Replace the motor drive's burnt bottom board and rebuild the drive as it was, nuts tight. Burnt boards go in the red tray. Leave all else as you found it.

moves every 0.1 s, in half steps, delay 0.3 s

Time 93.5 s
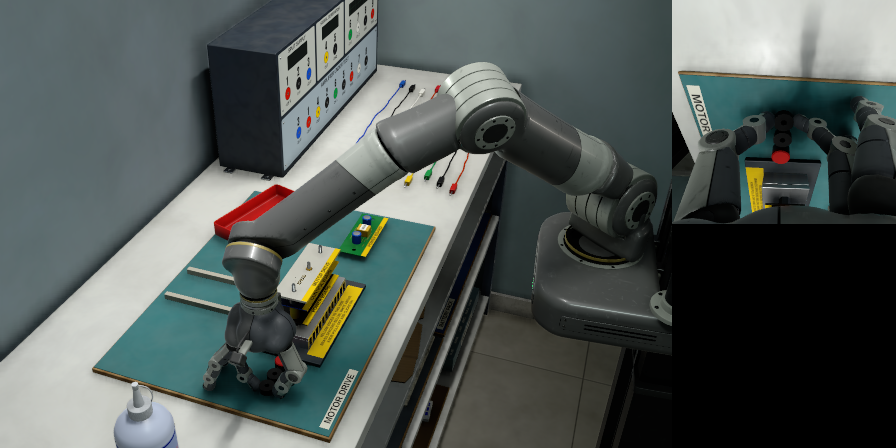C534 R470739487500600500407500536023t500476676i530595676m500522678r470599675e551614494

R500432500t500493500i500507497m500507500r500506497
R502410501t500485500i500517491m500515500r500514491
R502400507t500477501i500520488m500523500r500518488
R505400518t500481500i500520486m500519500r500515489
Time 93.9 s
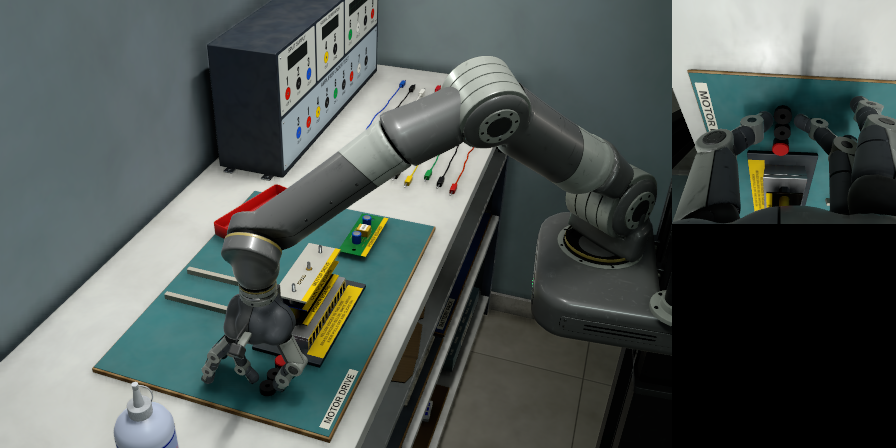C534 R470733487500600500407500536027t500473676i530595676m500524678r470600675e552612494

R512410539r500511491
R522426562i500509492r500507494
R529456583i500505496r500505495
R533482596i500503497r500503497e524472534
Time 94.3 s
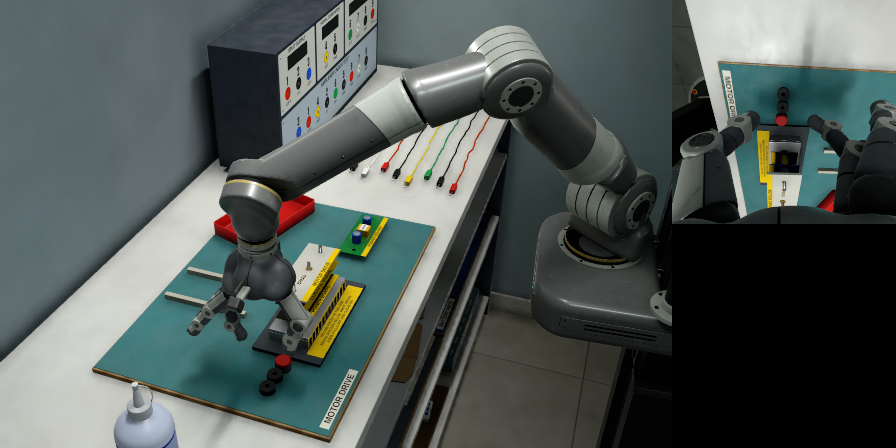C534 R471709492499600500407499536072t500452676i530619662m500547678r470619662e562601500

R534496601i500502499r500502498
R533500596
R530500587
R527500576
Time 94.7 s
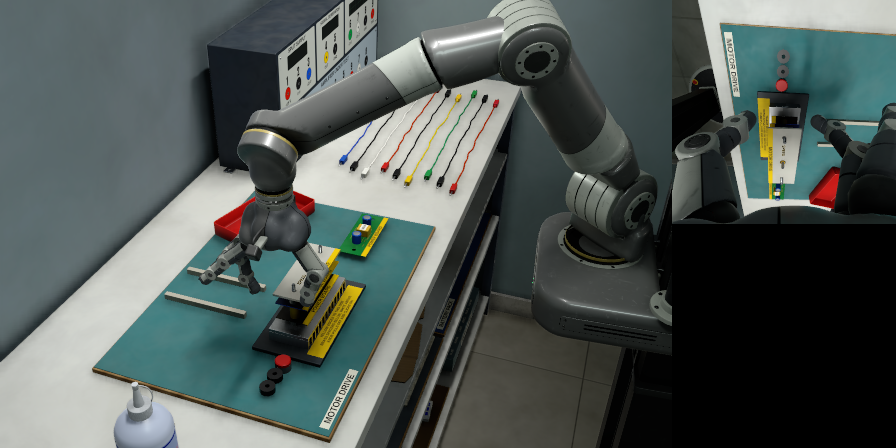C534 R477703509500600500407500536075t500450676i530624658m500548678r470623658e567594507

R523502567
R521502558
R518506548
R511510534
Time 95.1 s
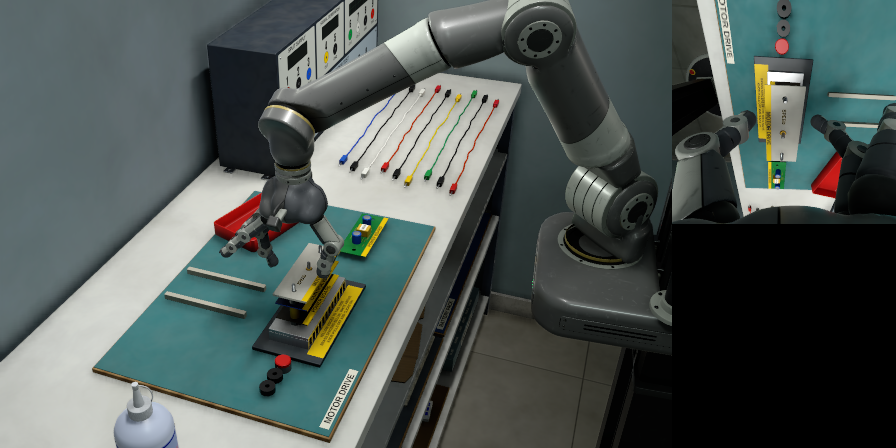C534 R483703528500600500407500536075t500450676i530625657m500548678r470625657e571590514

R505508518
hold
hold
hold
